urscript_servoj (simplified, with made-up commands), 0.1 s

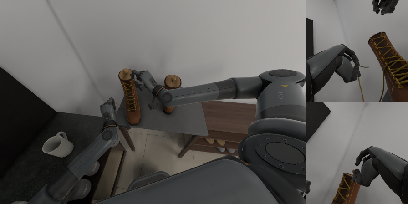R joints 62 73 -79 130 129 48 -40, 581 -39 290, 68 63 -38, 44 7 90, 3, tips 18 33 108, 25 60 109, 6 44 75, -13 40 67. L joints 6 38 -43 118 106 53 -72, 580 109 148, 92 -11 -37, -39 -18 -90, 0, tips 17 -40 108, 24 -50 109, 6 -45 65, -13 -42 58. Torso joints 634. Base. Camera 125 -20 630, 62 -17 -76, -27 -96 0
right: servoj([1.0755, 1.2696, -1.3821, 2.2665, 2.2452, 0.8346, -0.6897])
right: rq_move(247)
right: set_thumb([0.018, 0.033, 0.108])
right: set_index([0.025, 0.060, 0.109])
right: set_middle([0.006, 0.044, 0.075])
right: set_ring([-0.013, 0.040, 0.067])
left: servoj([0.1128, 0.6555, -0.7555, 2.0591, 1.8580, 0.9328, -1.2615])
left: rq_move(255)
left: set_thumb([0.017, -0.040, 0.108])
left: set_index([0.024, -0.050, 0.109])
left: set_middle([0.006, -0.045, 0.065])
left: set_ring([-0.013, -0.042, 0.058])
set_torso([0.634])
set_base([0.000, 0.000, 0.0000])

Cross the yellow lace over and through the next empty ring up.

right: servoj([1.0010, 1.2210, -1.4021, 2.2355, 2.1521, 0.9211, -0.7004])
right: set_thumb([0.018, 0.032, 0.107])
right: set_middle([0.006, 0.044, 0.074])
left: servoj([0.1089, 0.5387, -0.7291, 2.0706, 1.9706, 1.0243, -1.3754])
left: set_thumb([0.018, -0.044, 0.106])
left: set_index([0.024, -0.046, 0.106])
set_base([0.000, 0.000, -0.0002])
